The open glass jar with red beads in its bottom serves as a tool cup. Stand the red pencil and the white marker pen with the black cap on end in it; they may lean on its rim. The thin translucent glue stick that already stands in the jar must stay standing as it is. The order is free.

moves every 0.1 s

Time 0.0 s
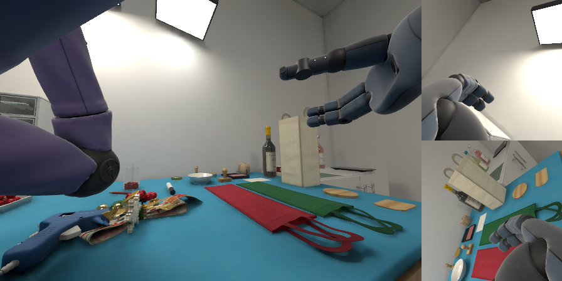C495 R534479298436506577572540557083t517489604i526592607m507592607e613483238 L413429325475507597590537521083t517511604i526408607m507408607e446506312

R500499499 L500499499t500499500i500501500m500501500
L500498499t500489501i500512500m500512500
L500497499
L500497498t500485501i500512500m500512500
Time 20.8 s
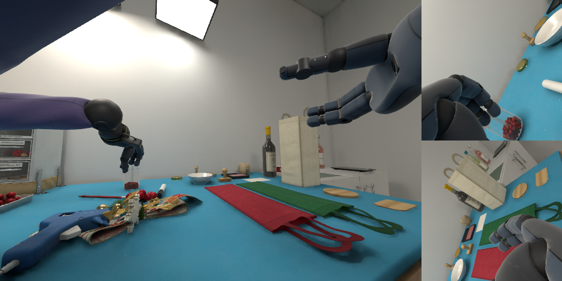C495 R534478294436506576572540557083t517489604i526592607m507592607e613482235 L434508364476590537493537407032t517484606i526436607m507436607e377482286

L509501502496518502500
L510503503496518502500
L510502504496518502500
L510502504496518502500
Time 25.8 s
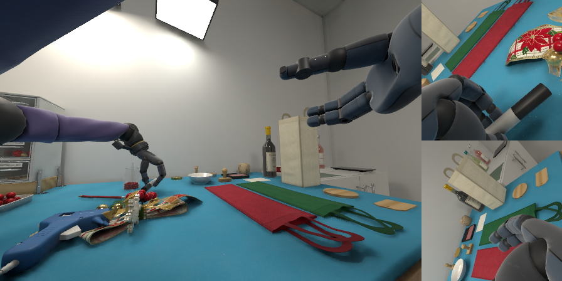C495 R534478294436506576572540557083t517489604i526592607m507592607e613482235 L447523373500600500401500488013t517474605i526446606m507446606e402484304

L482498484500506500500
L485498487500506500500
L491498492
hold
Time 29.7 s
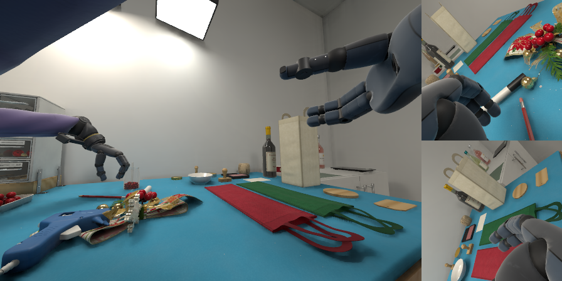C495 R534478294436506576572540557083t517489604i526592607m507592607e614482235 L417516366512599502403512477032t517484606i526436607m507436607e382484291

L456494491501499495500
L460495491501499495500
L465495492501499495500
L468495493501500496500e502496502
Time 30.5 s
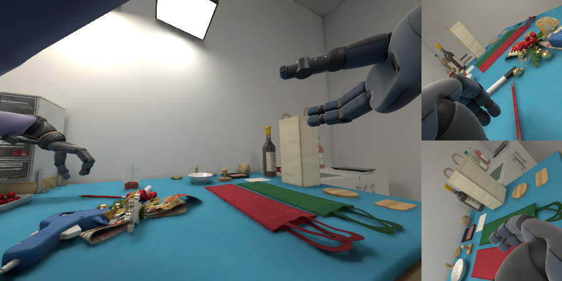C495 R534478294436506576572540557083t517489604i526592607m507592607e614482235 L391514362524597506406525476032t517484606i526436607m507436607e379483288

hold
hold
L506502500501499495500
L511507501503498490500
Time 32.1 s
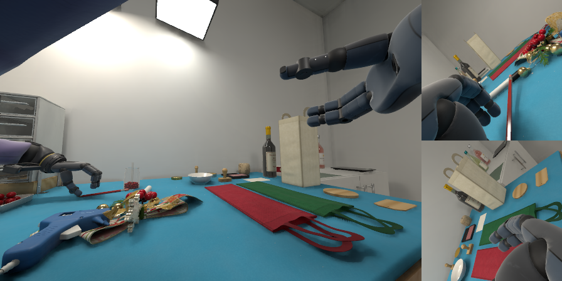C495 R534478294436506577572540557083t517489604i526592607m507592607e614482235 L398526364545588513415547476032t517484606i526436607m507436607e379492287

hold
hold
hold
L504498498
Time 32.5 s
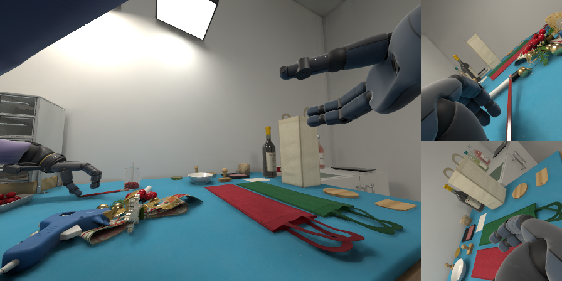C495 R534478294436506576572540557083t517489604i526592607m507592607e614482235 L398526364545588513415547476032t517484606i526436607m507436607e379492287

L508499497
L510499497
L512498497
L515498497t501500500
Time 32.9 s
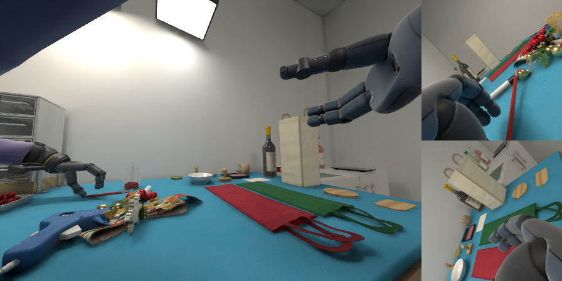C495 R534478294436506576572540557083t517489604i526592607m507592607e614482235 L403526364545588513415547476032t517484606i526436607m507436607e377492285

L516499497
L515499497
L516499497
L516499497
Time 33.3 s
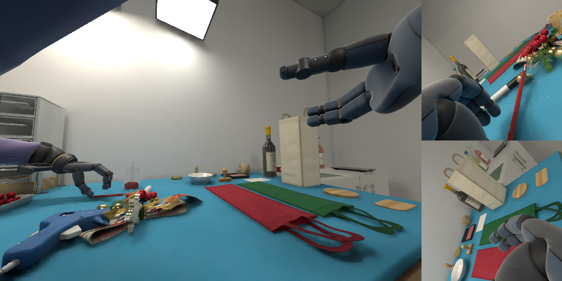C495 R534478294436506576572540557083t517489604i526592607m507592607e614482235 L410526363545588513415547476032t517483605i526436607m507436607e375492283

L515499497
L513499497
L511499498
L507499498
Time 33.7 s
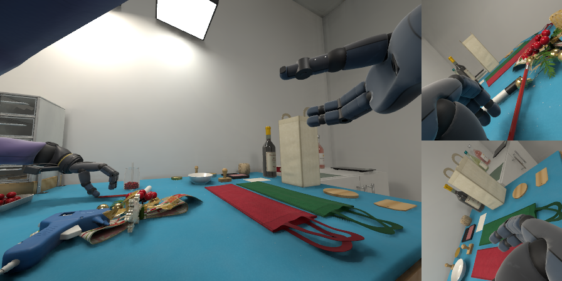C495 R534478295436506576572540557083t517489604i526592607m507592607e614482235 L414526363545589513415547476032t517483605i526436607m507436607e374492282

hold
hold
hold
L501499499
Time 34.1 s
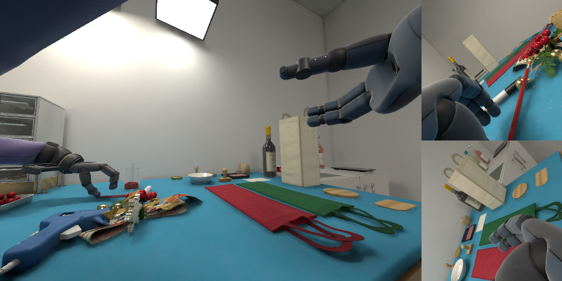C495 R534478295436506577572540557083t517489604i526592607m507592607e614482235 L414526363545588513415547476032t517483605i526436607m507436607e374492282

L500499500
hold
L499499500t500501501
hold
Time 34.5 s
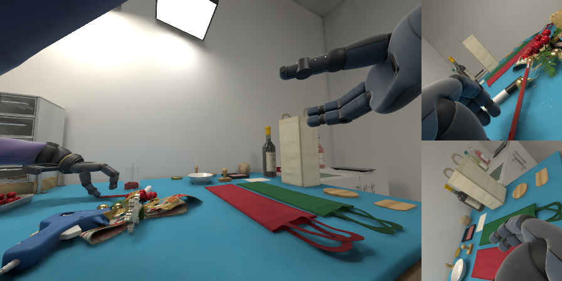C495 R534479298436506577572540557083t517489604i526592607m507592607e614483238 L415527367545588512415547476031t517483606i526436607m507436607e375493287

L500499499
hold
hold
hold
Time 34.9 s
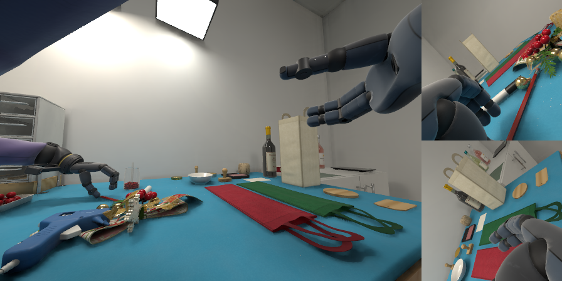C495 R534478295436506576572540557083t517489604i526592607m507592607e614482235 L414527363545588513415547476032t517484606i526436607m507436607e375492282

L500488499t499493499i500505500m500505500
L501479498500498501500
L504476496499494503500t500493499i500505500m500505500
L507480494498491504500t500499500i500501500m500501500
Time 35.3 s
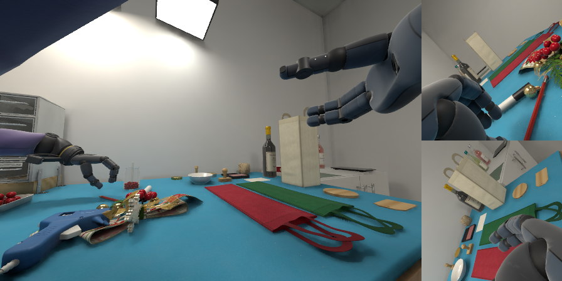C495 R534478294436506576572540557083t517489604i526592607m507592607e614482235 L415519362542590514415544470021t517477605i526441607m507441607e373489280

L509486492497488505500t501495499i500504499m500502499
L511493491496485507500t500499500i500502500m500501500
L511495490496484507500t501494498i500506498m500504499
L511495490496484507500t500499500i500502500m500501500
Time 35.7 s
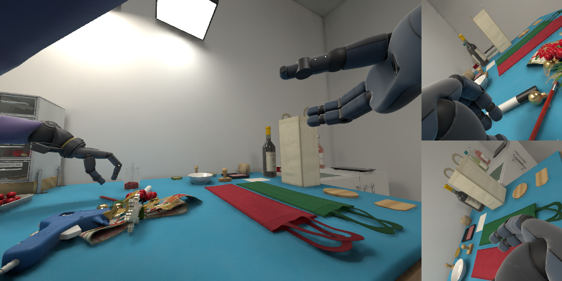C495 R534478294436506576572540557083t517489604i526592607m507592607e614482235 L419517359530594516421534450014t517474605i526444606m507444606e367485272

L511495491496484507500t500493498i500505498m500502499
L512495491496484507500t500501500i500501500m500499500
L512495491496483507500t500503501i500499501m500499501
L511496492496483507500
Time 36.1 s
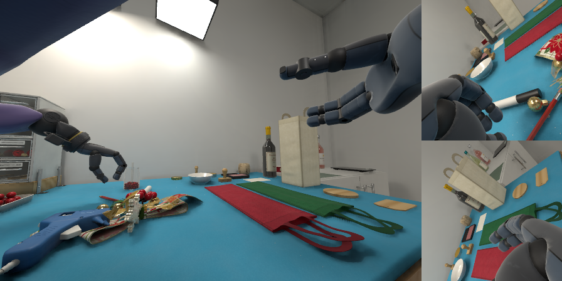C495 R534478295436506576572540557083t517489604i526592607m507592607e614482235 L424515356516598516432522430014t517474605i526444606m507444606e365482269

L510496493496484507500
L509495493497486506500
L508495493497487505500
L508496494497488505500
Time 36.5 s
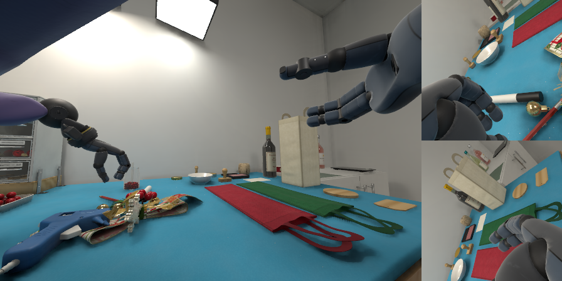C495 R534479298436506577572540557083t517489604i526592607m507592607e613483238 L428515357505599512446513417016t517476605i526444607m507444607e366483274

L507496495498489505500
L506497495499491504500
L504498496499495502500
L501498498
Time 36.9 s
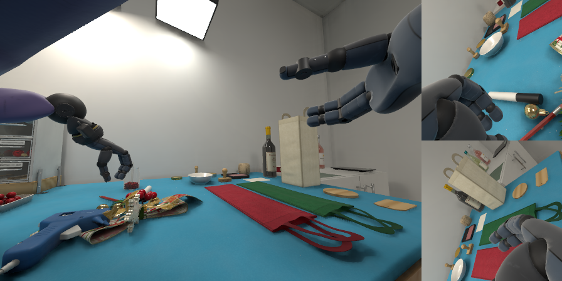C495 R534479298436506577572540557083t517489604i526592607m507592607e613483238 L430515356499599510455509411017t517476605i526444607m507444607e367484277

hold
hold
L501512502496501500500
L501525504493501499500
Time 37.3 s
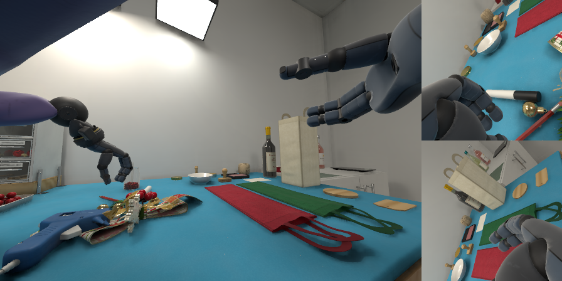C495 R534479298436506577572540557083t517489604i526592607m507592607e613483238 L430519357499600506454505411017t517476605i526444607m507444607e368485278

L502528504493501499500
L501524502495501500500
L501519500
L501514499499500500500
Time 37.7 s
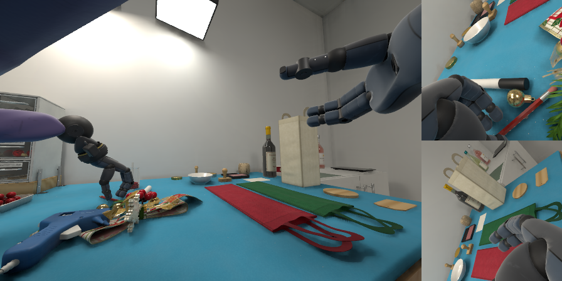C495 R534478295436506577572540557083t517489604i526592607m507592607e614482235 L429527354500600500454500411017t517476605i526444607m507444607e369486276

L500507498
hold
L500499499
hold
Lt500495500i500505500m500505500
hold
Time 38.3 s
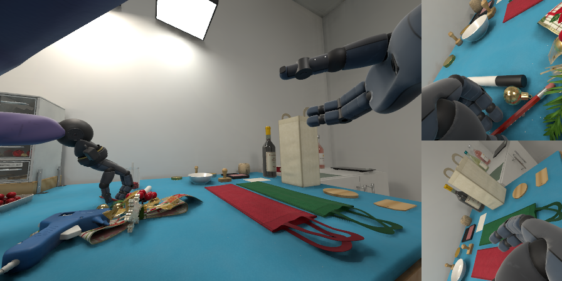C495 R534479298436506577572540557083t517489604i526592607m507592607e613483238 L430530358500600500454500411015t517475605i526444607m507444607e370488280

L500498498i500505500m500505500
Lt500496500i500505500m500505500
Lt500496500i500505500m500505500
Li500505500m500505500
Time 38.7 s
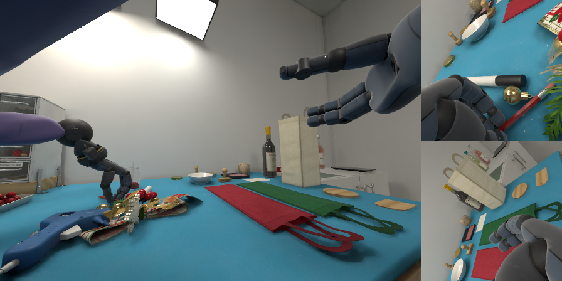C495 R534478295436506576572540557083t517489604i526592607m507592607e614482235 L429529353500600500454500411003t517470606i526451607m507451607e369487276

Lt499496500i500505500m500505500
Lt500497499i500502499m500501499
L499499499t500494498i500503498m500501499
L495499502
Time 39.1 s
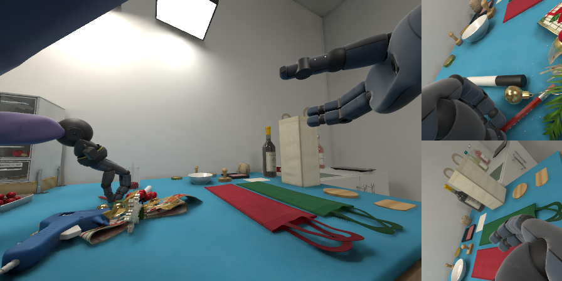C495 R534479298436506577572540557083t517489604i526592607m507592607e613483238 L430530358500600500454500411001t517469606i526453607m507453607e370487280

L489499505t501492498i500505498m500503499
L485499507i500506498m500504499
L484499508
L484499508
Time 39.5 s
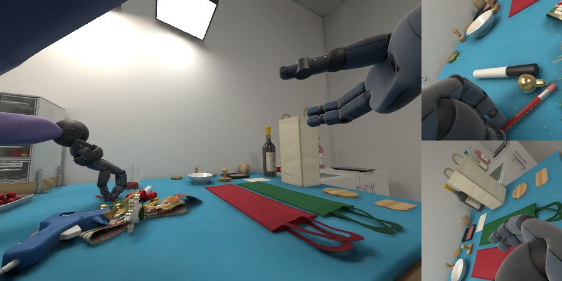C495 R534479298436506577572540557083t517489604i526592607m507592607e613483238 L424530361500600500454500411000t517468606i526454607m507454607e369487280

L484499507
L485499506
L487499505
L492499503
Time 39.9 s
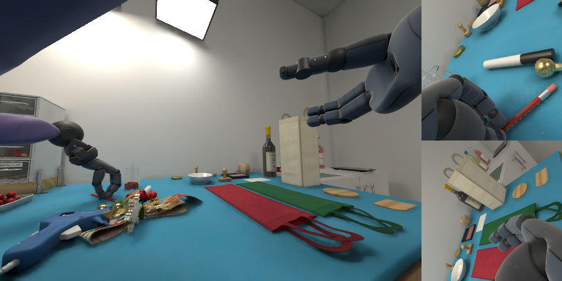C495 R534479298436506577572540557083t517489604i526592607m507592607e613483238 L417530364500600500454500411000t517468606i526454607m507454607e369487279

hold
hold
hold
Lt500496499i500502499m500501499
L500498499t501500500i500499500m500499500
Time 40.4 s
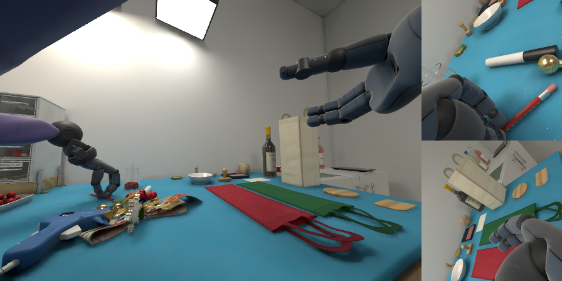C495 R534479298436506577572540557083t517489604i526592607m507592607e613483238 L417530364500600500454500411000t517468606i526454607m507454607e369487279

Lt500502500i500498500m500498500
L502498498t500504500i500496500m500496500
L508498495t500507500i500493500m500493500
L515498490
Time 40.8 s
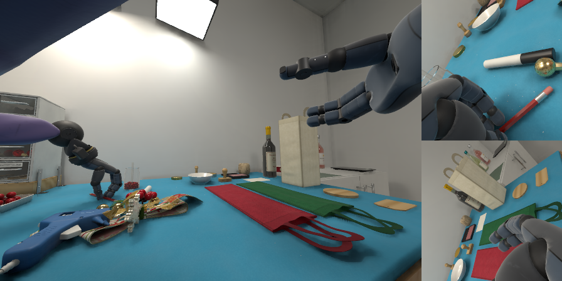C495 R534478295436506576572540557083t517489604i526592607m507592607e614482235 L418529359500600500454500411009t517473606i526448607m507448607e369486275

L520498487t500502500m500496500
L520498487i500499500
L518498489
L515498491
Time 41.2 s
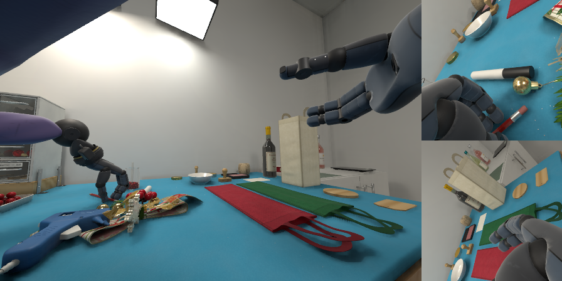C495 R534478295436506576572540557083t517489604i526592607m507592607e614482235 L426529354500600500454500411013t517474606i526446607m507446607e369486275

L509499494
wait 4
Li500501499
hold
L500499499
hold
hold
Lt500494500i500505500m500505500
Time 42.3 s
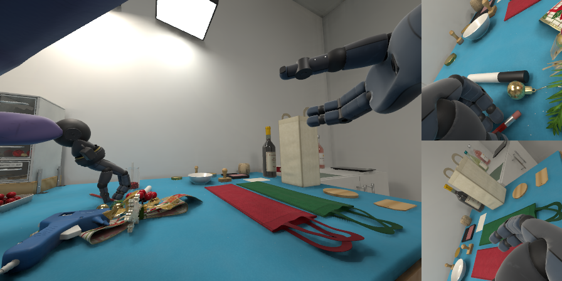C495 R534479298436506577572540557083t517489604i526592607m507592607e613483238 L428530358500600500454500411012t517474606i526446606m507446606e369487279

hold
Lt500494500i500505500m500505500
Lt500493499i500505500m500505500
Li500505500m500505500
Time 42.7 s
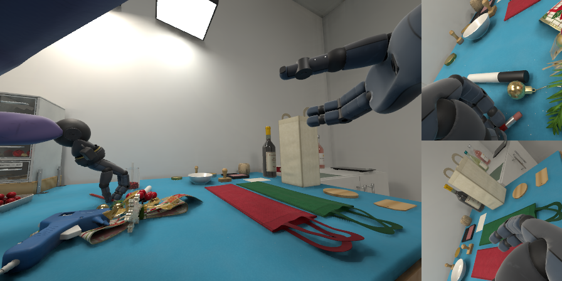C495 R534479298436506577572540557083t517489604i526592607m507592607e613483238 L428530358500600500454500411002t517469606i526451607m507451607e369487280

Lt500496499i500501500m500501500
Lt500493498i500503498m500501499
Lt500492497
Lt500491497i500505497m500503498
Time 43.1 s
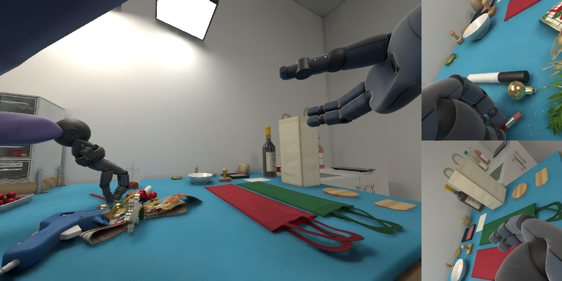C495 R534479298436506577572540557083t517489604i526592607m507592607e613483238 L428530358500600500454500411000t517467606i526452607m507452607e369487280

Li500506498m500504499
Lt500493498
hold
L502500502500498500500
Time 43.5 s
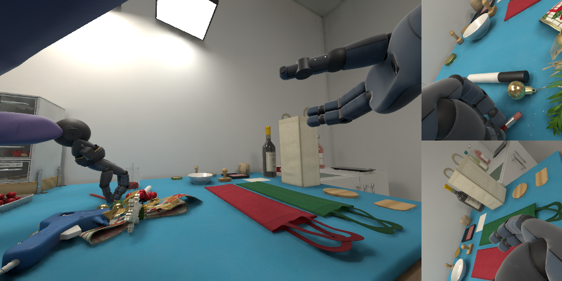C495 R534479298436506577572540557083t517489604i526592607m507592607e613483238 L428530358500600500454500411000t517467606i526453607m507453607e369487280

L503500506500494500500
L504499508500491500500
L504499510501489500500
L504499510501489500500
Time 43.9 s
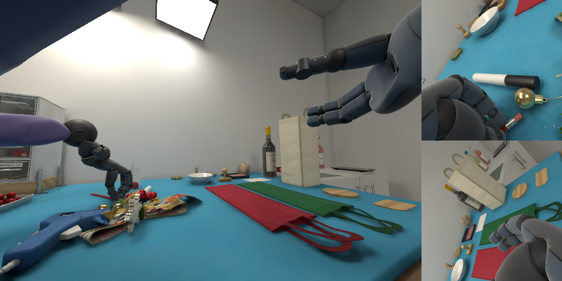C495 R534479298436506577572540557083t517489604i526592607m507592607e613483238 L430530361500600500464500407000t517468606i526453607m507453607e371489283

L504499510501489500500
L504499510500489500500
L504499510500489500500e510503512
L503499510501489500500
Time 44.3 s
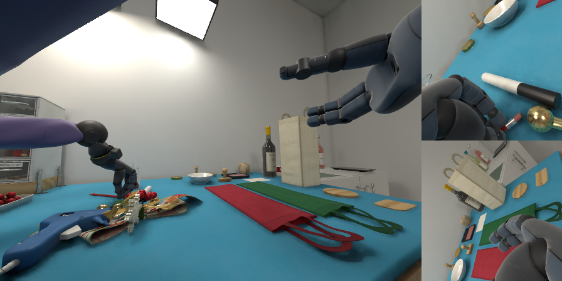C495 R534479298436506577572540556083t517489604i526592607m507592607e613483238 L431530366500600500480500402000t517468606i526453607m507453607e375491287

L503499510501490501500t502492498i500504498
L503500510500490501500
L503499510500490500500
L502499508500492500500
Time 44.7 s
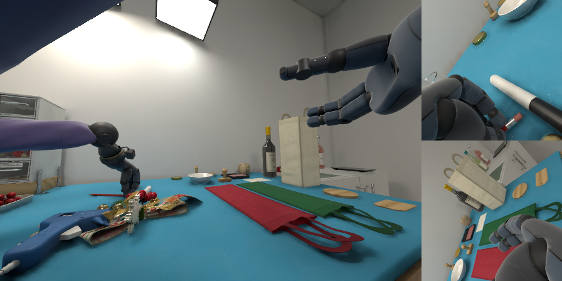C495 R533480300436506576572540557083t517489604i526592607m507592607e613485241 L430532371500600500496500400000t517468606i526453607m507453607e378494292

L500499504501496500500
L500499500
hold
hold
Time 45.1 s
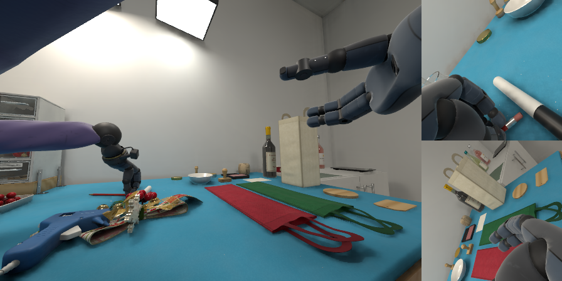C495 R533480300436506576572540557083t517489604i526592607m507592607e613485240 L430532372500600500500500400000t517467606i526453607m507453607e379495292

Lt500496499i500502499m500501499
Lt500501500i500501500m500501500
Lt500502500i500498500m500498500
L500497499t500504500i500496500m500496500
L500488499t500510499i500489499m500491499
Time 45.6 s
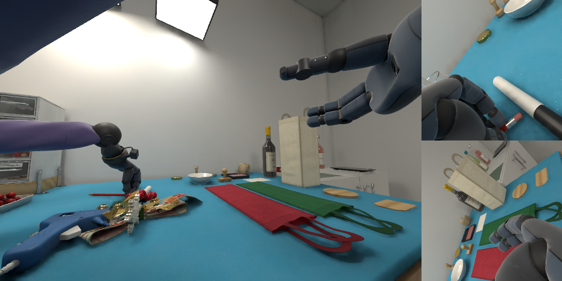C495 R534479298436506577572540557083t517489604i526592607m507592607e613483238 L432530372500600500498500400003t517470606i526451607m507451607e380493292

L499478499500501500500t500517499i500484499m500486499
L495474499501505499500t500513500i500487500m500487500
L490476498501509499500t500507500
L487484498502513498500
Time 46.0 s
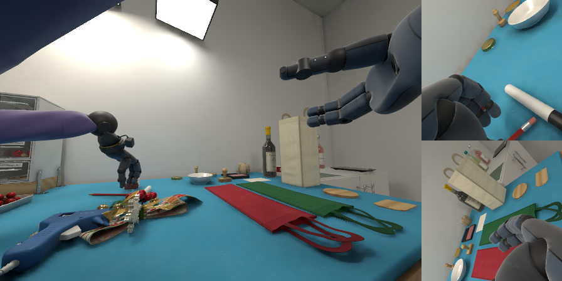C495 R534478294436506576572540557083t517489604i526592607m507592607e613482235 L430522368501600501494501400030t517483606i526437606m507437606e378490286

L485492498502516498500
L483496498502517498500
L483496498503517497500
L483496498503517497500
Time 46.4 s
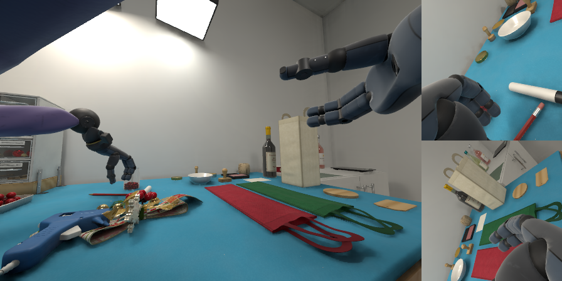C495 R534478294436506576572540557083t517489604i526592607m507592607e614482235 L422518367505600504468506405032t517484606i526436607m507436607e373487280

L483496498503518498500
L483496498503518498500
L483496498503517498500
L483496498503517498500
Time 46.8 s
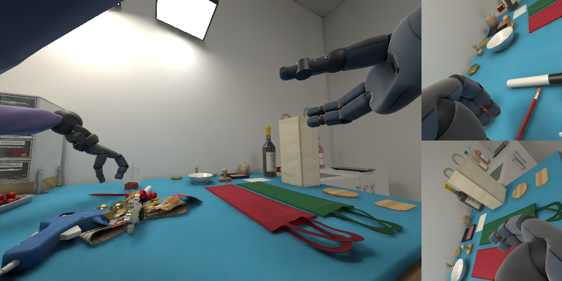C495 R534478295436506576572540557083t517489604i526592607m507592607e614482235 L415517367510599507445511417032t517484606i526436607m507436607e370486277

L483496498502517498500
L483496498502517498500
L484496499503518498500
L483495499503518498500
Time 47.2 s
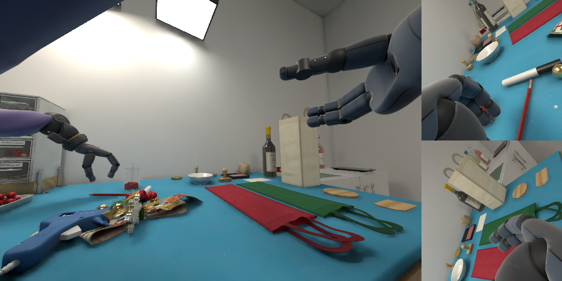C495 R534478295436506576572540557083t517489604i526592607m507592607e614482235 L407516367515599508426516434032t517484606i526436607m507436607e371487278

L483495498503517498500
L484495498503516498500
L486496499503515498500
L487496499502513498500
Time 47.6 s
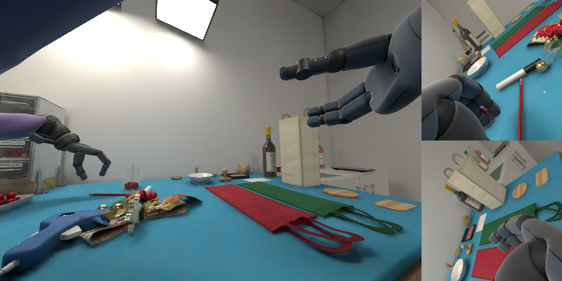C495 R534478295436506577572540557083t517489604i526592607m507592607e614482235 L400515367520598508413521455032t517484606i526436607m507436607e376489284

L488496499502512499500
L490496499502510499500
L492497498501509499500
hold
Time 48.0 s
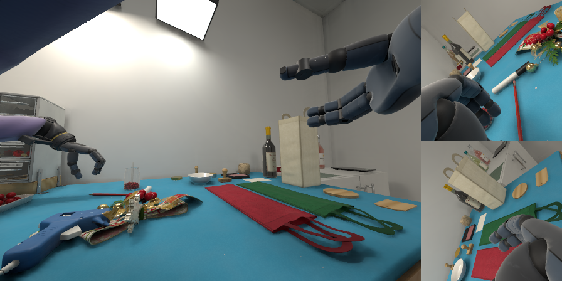C495 R534478294436506577572540557083t517489604i526592607m507592607e614482235 L396514367523597508408524468032t517484606i526436607m507436607e382488291

L499498498
hold
hold
hold
hold
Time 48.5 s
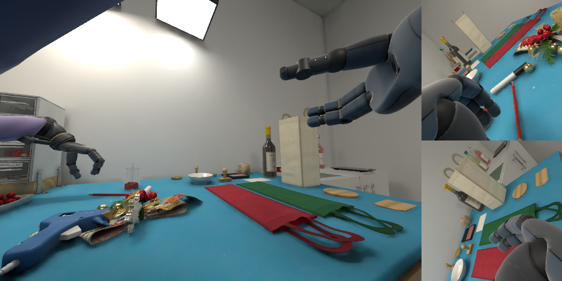C495 R534478294436506576572540557083t517489604i526592607m507592607e614482235 L395514367523597507407524471032t517484606i526436607m507436607e383488291

L502497498
hold
hold
hold
L505503499502500495500
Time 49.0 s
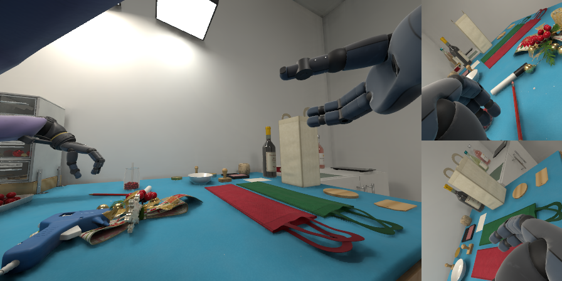C495 R534478294436506576572540557083t517489604i526592607m507592607e614482235 L395514367523597507407524471032t517484606i526436607m507436607e383488291

L510508501504500490500
L512510501504500489500
L512510502504500489500
L511511501503500490500e503508502
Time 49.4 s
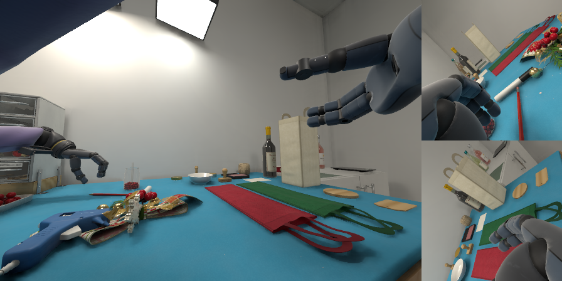C495 R534478294436506576572540557083t517489604i526592607m507592607e614482235 L400518368538592512412540473032t517484606i526436607m507436607e382493290

L509513500502500492500
L504513499502500496500
L503514499
L502509499
